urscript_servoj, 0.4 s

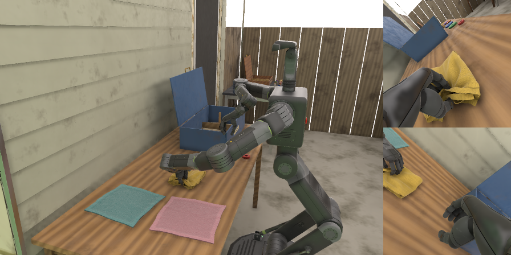R joints 95 29 -95 144 55 -100 111, 310 -67 998, 0 -1 -100, 100 2 0, 29, tips 15 25 124, 21 69 125, 4 69 125, -13 70 122, -28 72 109. L joints 56 46 -74 66 124 -65 -93, 474 228 797, 0 -20 -98, 3 98 -20, 14, tips 16 -37 121, 21 -64 124, 4 -68 124, -12 -66 122, -27 -67 110. Torso joints 320. Base. Camera -62 1545 1572, 33 -89 -31, -94 -35 1
servoj([1.6559, 0.5083, -1.6618, 2.5076, 0.9601, -1.7525, 1.9440]) # right
rq_move(177) # right
set_thumb([0.015, 0.025, 0.124]) # right
set_index([0.021, 0.069, 0.125]) # right
set_middle([0.004, 0.069, 0.125]) # right
set_ring([-0.013, 0.070, 0.122]) # right
set_little([-0.028, 0.072, 0.109]) # right
servoj([0.9849, 0.8044, -1.2855, 1.1568, 2.1563, -1.1328, -1.6162]) # left
rq_move(218) # left
set_thumb([0.016, -0.037, 0.121]) # left
set_index([0.021, -0.064, 0.124]) # left
set_middle([0.004, -0.068, 0.124]) # left
set_ring([-0.012, -0.066, 0.122]) # left
set_little([-0.027, -0.067, 0.110]) # left
set_torso([0.320])
set_base([0.000, 0.000, 0.0000])

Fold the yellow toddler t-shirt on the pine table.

servoj([1.6566, 0.5081, -1.6610, 2.5076, 0.9611, -1.7528, 1.9439]) # right
set_thumb([0.015, 0.024, 0.124]) # right
set_little([-0.027, 0.072, 0.109]) # right
servoj([0.9786, 0.7996, -1.2858, 1.1337, 2.2024, -1.1409, -1.6550]) # left
rq_move(239) # left
set_thumb([0.016, -0.041, 0.120]) # left
set_index([0.021, -0.059, 0.124]) # left
set_middle([0.004, -0.064, 0.123]) # left
set_ring([-0.013, -0.062, 0.122]) # left
set_little([-0.027, -0.064, 0.110]) # left
set_base([0.000, 0.000, 0.0001])
